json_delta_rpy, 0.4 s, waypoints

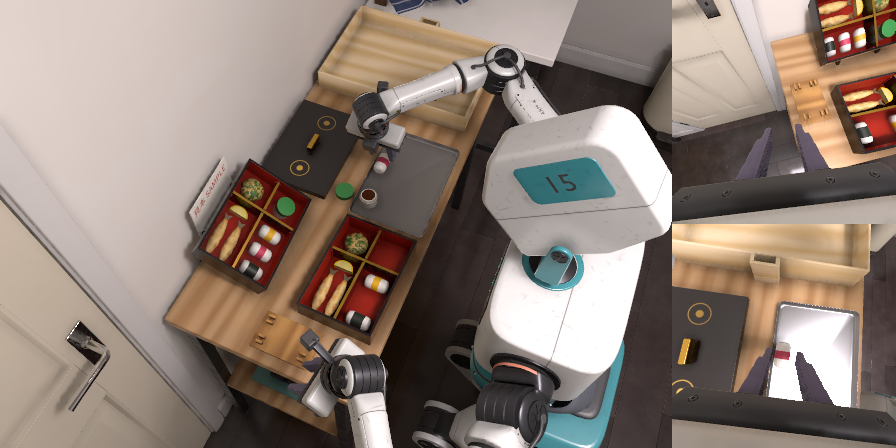R 504 -315 69, 0 -34 -94, -100 1 0, 41. L 413 297 139, 50 -5 -87, -10 -99 0, 40. Camera 168 577 1294, 25 -46 -85, -90 -43 -3

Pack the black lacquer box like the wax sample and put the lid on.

{"right": {"position": {"x": 1.8, "y": -2.6, "z": -37.3}, "rotation": {"roll": -0.5, "pitch": 0.1, "yaw": -0.7}}, "left": {"position": {"x": -0.1, "y": 0.0, "z": -0.1}}}
